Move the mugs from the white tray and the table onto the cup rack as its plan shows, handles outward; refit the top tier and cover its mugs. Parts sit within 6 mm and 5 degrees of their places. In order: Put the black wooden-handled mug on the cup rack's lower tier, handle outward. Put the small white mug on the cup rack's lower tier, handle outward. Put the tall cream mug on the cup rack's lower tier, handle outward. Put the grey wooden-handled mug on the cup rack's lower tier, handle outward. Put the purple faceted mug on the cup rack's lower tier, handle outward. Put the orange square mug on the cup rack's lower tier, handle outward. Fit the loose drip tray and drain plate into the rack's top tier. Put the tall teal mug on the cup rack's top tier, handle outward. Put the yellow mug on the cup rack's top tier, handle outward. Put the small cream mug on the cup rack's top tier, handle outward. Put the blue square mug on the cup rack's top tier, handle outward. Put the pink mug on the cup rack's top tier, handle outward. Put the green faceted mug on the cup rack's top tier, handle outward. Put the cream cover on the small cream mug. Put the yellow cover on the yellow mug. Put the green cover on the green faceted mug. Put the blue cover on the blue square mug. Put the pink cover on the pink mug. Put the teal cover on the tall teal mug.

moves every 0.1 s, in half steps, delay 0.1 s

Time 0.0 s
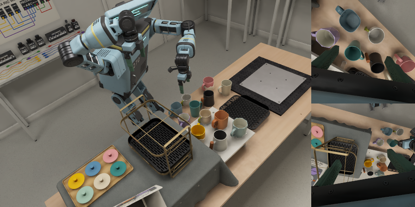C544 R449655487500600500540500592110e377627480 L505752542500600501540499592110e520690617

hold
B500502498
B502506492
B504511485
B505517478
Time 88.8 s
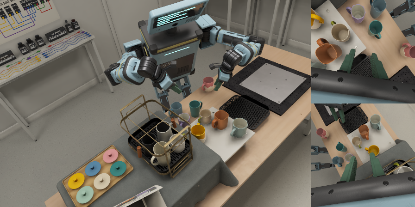C544 R494680459554582519534499406031e415673494 L546732508466594508524501597037e614703561

L444556502489562477500
L445552500486560478500e449500453
L445552500484562480500
L444552498481562483500
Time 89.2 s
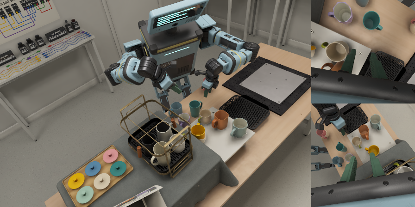C544 R494680459554582519534499406031e415673494 L534744509488599511566500575034e603704549

L444554498478560484500
L442552497477560488500
L441552494476562490500
L439550494475562493500
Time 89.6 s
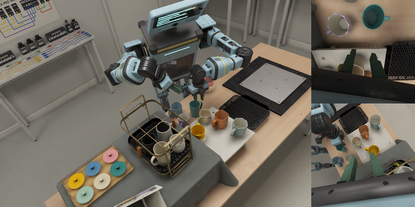C544 R494680459554582519534499406031e415673494 L521755508501600497593500536034e592707541

L438550496474560495500
L436552495473560499500
L436550495474558502500
L442544497478554503500
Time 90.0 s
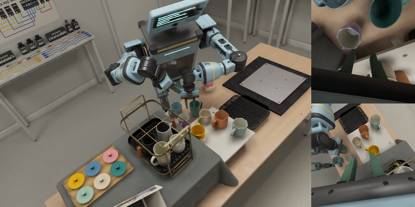C544 R494680459554582519534499406031e415673494 L508767507498597478600500491034e584711538

L450536498481546506500
L465524498485532506500
L479516499492520504500
L489508501497510503500
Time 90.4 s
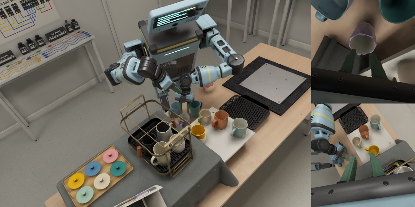C544 R494680459554582519534499406031e415673494 L498774506487594468592500461034e581715537

hold
L500500500
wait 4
L499500497
hold
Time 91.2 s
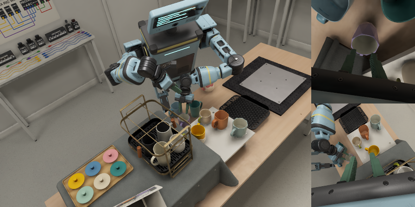C544 R494680459554582519534499406031e415673494 L497774506485593467591500459034e581716537

L500500500
hold
hold
L495504490
L491508478
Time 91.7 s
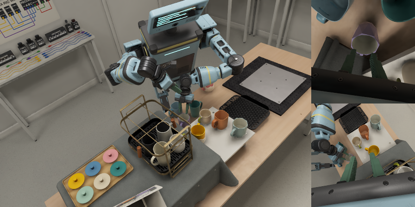C544 R494680459554582519534499406031e415673494 L497774506485593467591500459034e581716537

L483514458
L477520443
L475528438
L476534441498500499500
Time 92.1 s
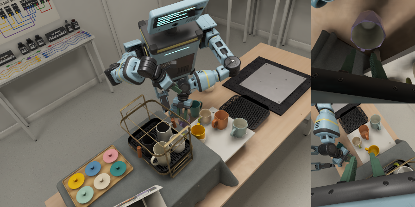C544 R494680459554582519534499406031e415673494 L493778496485593468591500459034e575717536

L483546458
L491556476
L497558490
L499552497
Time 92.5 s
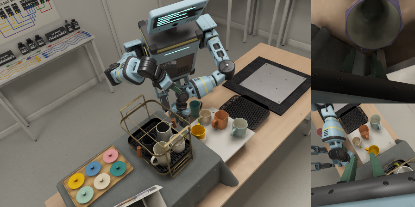C544 R494680459554582519534499406031e415673494 L490789488486593467591500459034e568722535

L499542497
L499532497
L499522497
L499512497
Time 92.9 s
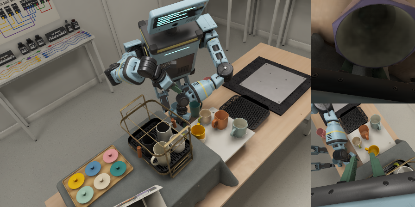C544 R494680459554582519534499406031e415673494 L490797487485593467591500459034e566727536

L500506500
hold
L500500500
L500500500501500498466
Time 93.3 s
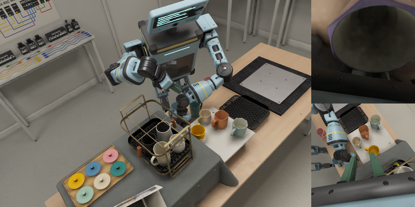C544 R494680459554582519534499406031e415673494 L490799487485593467591500459034e565728536

hold
L500500500500500500500
hold
hold
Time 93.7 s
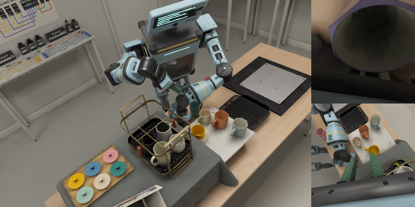C544 R494680459554582519534499406031e415673494 L490799487486593467591499459012e565728536

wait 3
L500494500
L500484500
L500464500
L500444500
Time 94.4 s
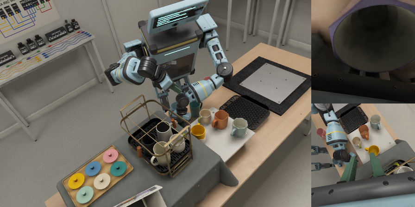C544 R494680459554582519534499406031e415673494 L490796487486593467591499459012e565727536

L502422501500498500500
L503404503500494500500
L507392509502484501500
L513388517502474501500
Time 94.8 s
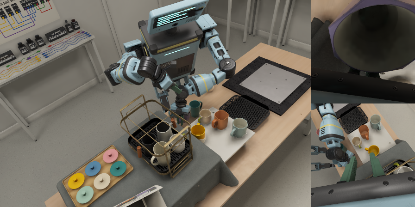C544 R494680459554582519534499406031e415673494 L490778488487593466593500462012e568718534

L519384524501462498500
L524382529501452498500
L526382534502446501500
L529382538502442501500e497444497
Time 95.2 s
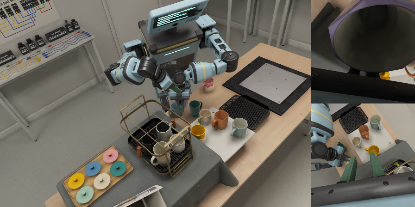C544 R494680459554582519534499406031e415673494 L495752493497593464600500491012e570705532

L532402543503440499500e494436500
L533434552501440498500e496416505
L535474563501438498500e502410511
L540518575502436501500e507442511
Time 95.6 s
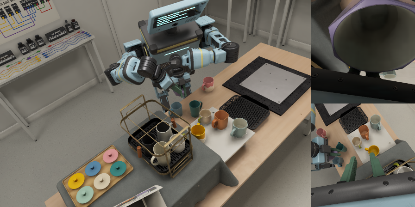C544 R494680459554582519534499406031e415673494 L501734503513593466594500535012e570689532

L541552584502436501500e504466508
L541576590502436501500e497494501
L540580594502436501500
L541584597502436501500
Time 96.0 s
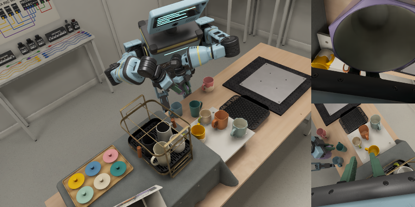C544 R494680459554582519534499406031e415673494 L510746522527593475567500575012e571681534

L541582595502436501500
L539582596502436501500
L537582595502436501500
L537584595502436501500
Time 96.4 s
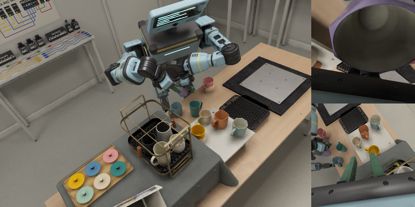C544 R494680459554582519534499406031e415673494 L519765543535593491525500597012e572693533

L537582595502436501500
L536580593500438500500
L538574579500448500500e535564521
L544562555500466500500e546548526
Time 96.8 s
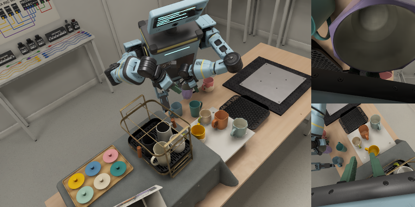C544 R494680459554582519534499406031e415673494 L527783564536593508478499598012e577710535

L554546521500494500500e558530533
L562532485500520500500e560502529
L569518454500542500500e556466521
L570510437500556500500e555446519
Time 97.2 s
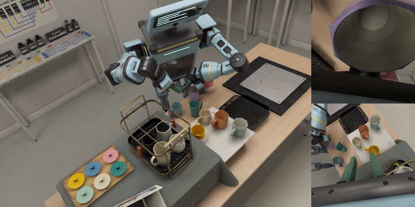C544 R494680459554582519534499406031e415673494 L540792566536593508480499598012e588716541

L561508441499552502500e542450521
L548514453500542500500
L529518470498528499500
L517518482498516499500e516510514
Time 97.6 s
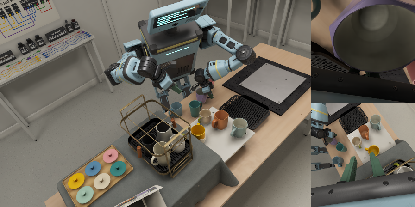C544 R494680459554582519534499406031e415673494 L552795554537593496515499599012e597707545

L506514494e516522514
L501510498e513522511
hold
hold
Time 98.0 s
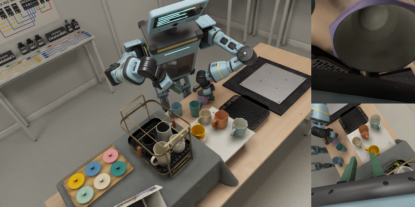C544 R494681459554582519534499406031e415673493 L553798553536593494519499598012e600710547

L500500500
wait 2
L499502502502500501500
L498506506502500501521
hold
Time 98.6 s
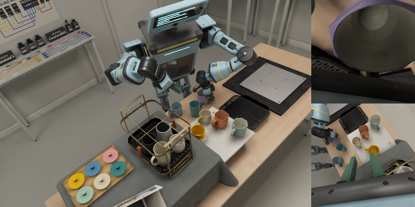C544 R494680459554582519534499406031e415673494 L553798553536593494519499598012e600711548

hold
hold
L500500500502500501500
L500500500501500509500
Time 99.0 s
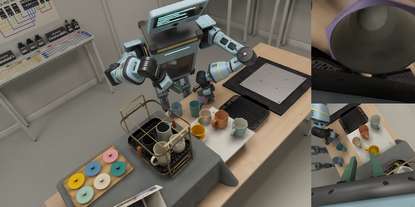C544 R494680459554582519534499406031e415673494 L553799554536593494519499598033e600711548

L498500499502500518500e543502536
L496500499505500529500e566508565
L496502501505500540500
L496502501506500544500
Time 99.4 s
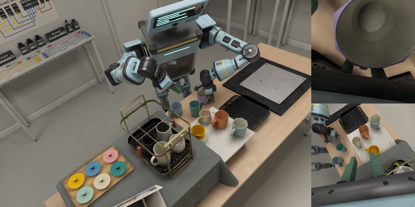C544 R494680459554582519534499406031e415673494 L552799553520598497519499598033e608712555

L493500502508500543500
L493498502508500543500
L491498501508500543500e544506581
L494500500508500543500e535510576
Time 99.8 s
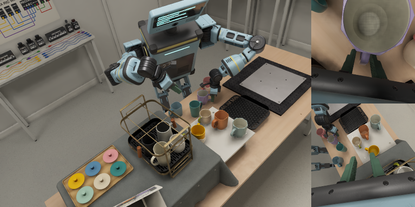C544 R494680459554582519534499406031e415673494 L551799554487599503519500598033e621709572

L493498502508500543500
L494496500508500543500
L493498502509500541500
L496498501505500534500
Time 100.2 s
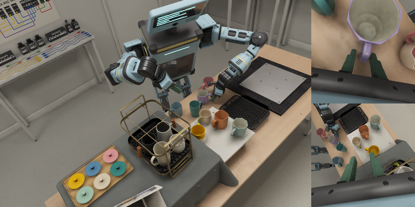C544 R494680459554582519534499406031e415673494 L549798554453588510519499598033e628711588

L496496499502500524467
L498498499502500513500
hold
hold
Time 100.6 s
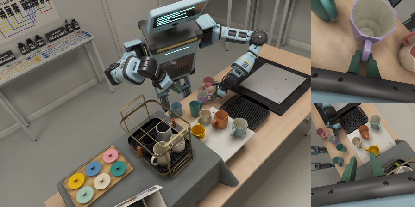C544 R494680459554582519534499406031e415673494 L548798554443582511519500598012e628712591

hold
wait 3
L499502504
hold
hold
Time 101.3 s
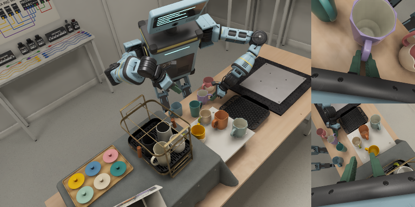C544 R494680459554582519534499406031e415673494 L548798554443582511519500598012e628712591

hold
R511508504499498502500 L500496500
R525520507499496504500 L500488500
R549538513497494509500 L505470498
R567552519495492513503 L513454492
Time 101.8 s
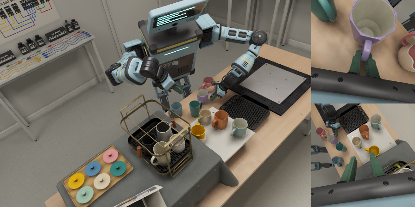C544 R497682459552583519536499407031e417673493 L548797554444582511519500598012e629712591

R584568525493490514500 L528438480
R591578525493488514500 L544430471
R589588524493488514500 L561428460
R583596522493490514500 L571430453e506466519
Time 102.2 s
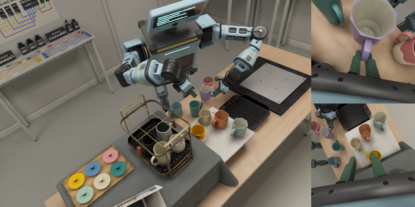C544 R514696464542589519543500410034e430676491 L554784551444582511519500598012e631706597

R576602520494490513500 L569438454
R568608517494492513500 L558450461
R564610518492492510500 L541464472
R564610518492492510503 L525478481
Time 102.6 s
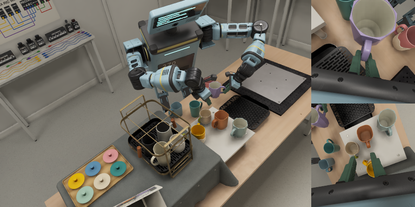C544 R531719468531593518549500413034e446684491 L569771541443582511519500598012e632701600

R558600516495492509500 L511490491
R549584513496494507500
R535560508496496505500
R521536505497498503500
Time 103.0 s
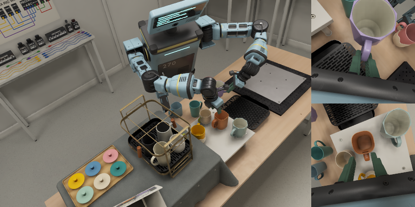C544 R543741472523596516554501416037e460693494 L572768539443582511519500598012e632700600

R509516503497498501500
hold
hold
hold
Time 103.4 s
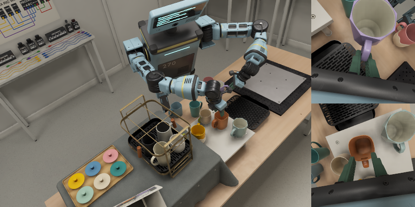C544 R546746473522597514555500417037e464695496 L572768539443582511519500598012e632700600

R500500500
R494502498
R487508494e487496495
R475518485
R465528478
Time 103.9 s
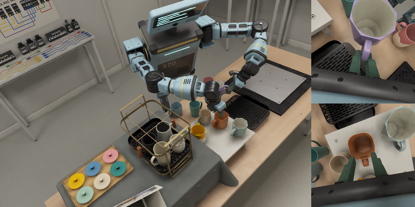C544 R545747472521597514555500417037e463695495 L572768539443582511519500598012e632700600

R465544479
R474554485
R486558493
R493554496
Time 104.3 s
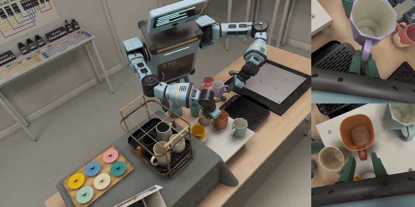C544 R538757468522597514555500417037e457699493 L572768539443582511519500598012e632700600

R500546500
R501536503
R503524503
R502516501
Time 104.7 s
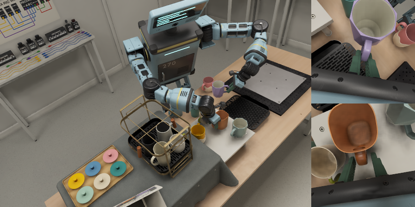C544 R538766468522597514555500417037e457704493 L572768539443582511519500598012e632700600

R500510500
hold
hold
R500498500500500500463
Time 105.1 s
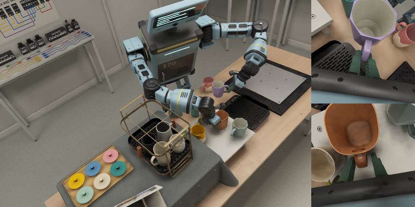C544 R538768468522597514555500417037e458706493 L572768539443582511519500598012e632700600

hold
hold
hold
hold
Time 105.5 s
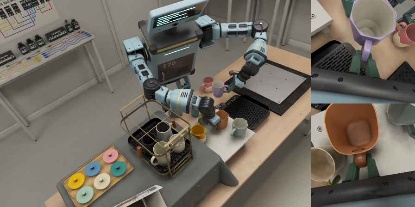C544 R538768468522597514555500417017e458706493 L572768539443582511519500598012e632700600

hold
R500494500 L509500503
R500484500 L521500507
R500462500 L536500512
R501442503 L549500519
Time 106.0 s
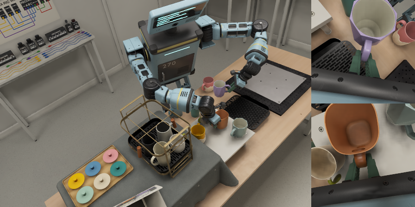C544 R538765468521597514555500417017e457705493 L575768540443582511519500598012e632700602

R501426511500508500500 L554500521
R500426525500520500500 L551500518
R501438547500536500500 L542498514
R499456565500548500500e463454491 L526498509
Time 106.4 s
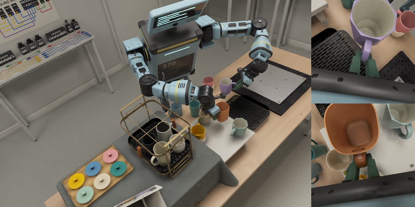C544 R538750472523597511546500411017e454697492 L586768544443582511519500598012e632700609

R498472580500558500500e467446497 L513500505e501494504
R497482588500564500500e474446502
R499488584500566500500
R500494580500570500500
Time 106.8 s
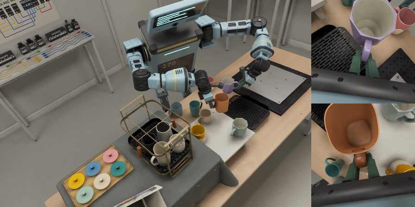C544 R538744489525597500504500400017e448686491 L589768545443582511519500598012e632700611

R506502561500570500500
R514516539500570500500
R523534514502572501500
R529544495501572498500
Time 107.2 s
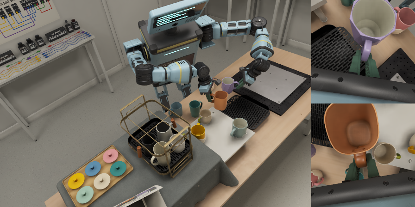C544 R540748501520597487447500415017e455679494 L589768545443582511519500598012e633700610

R531550485501570498500e557516518
R531550483499568497500e561518521
R528546486498558499500
R520544490498548499500
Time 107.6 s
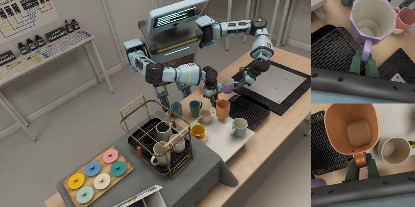C544 R546758498513597480415500447017e465683497 L589768545443582511519500598012e633700610

R513538492500532500500
R508532496500518500500
R503522499
R500512500
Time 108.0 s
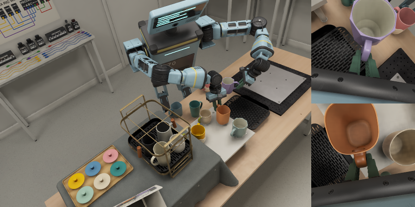C544 R549766497508597478406500466017e472689500 L589768544443582511519500598012e633700611

R500506500
hold
hold
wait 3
L501498498
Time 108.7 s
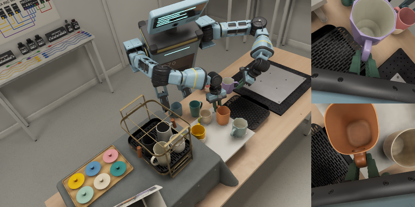C544 R549767497508597478406500466017e472689500 L589768545443582511519500598012e633700611

hold
hold
hold
R500502500499502497500
R498506499499502497519
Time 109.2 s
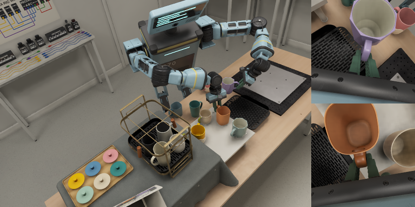C544 R549767497508597478406500466017e472689500 L589768544443582511519500598012e633700610

R498506499
hold
hold
R500500500498502499500
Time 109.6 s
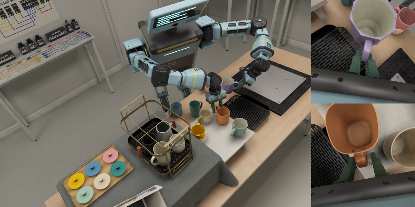C544 R549768496509597478406501467036e472690500 L589768544443582511519500598012e633700610

R500498500491502497500
R503498499479502493500
R504496495468502489500
R504494493460500486500
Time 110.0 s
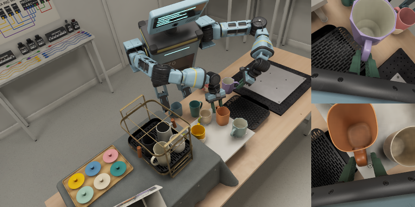C544 R549768496512594467405501468036e472688501 L589768544443582511519500598012e633700610

R504494495464500488500
R501496496474500491464
R501498498487500495500
hold
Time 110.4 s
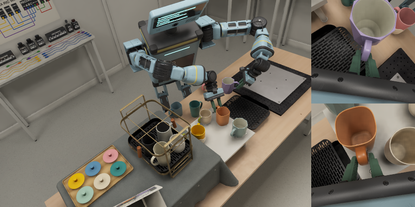C544 R549767495519582447405501468019e476684503 L589768544443582511519500598012e633700610

R501500498497500501500
hold
R500500500500500500500
hold
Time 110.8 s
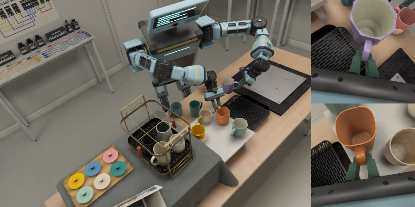C544 R550767495519582445405500468017e476684504 L589768544443582511519500598012e633700610

hold
hold
R500494500e501492503 L493488502500494500500
R498484499e499482504 L489474502502488501500
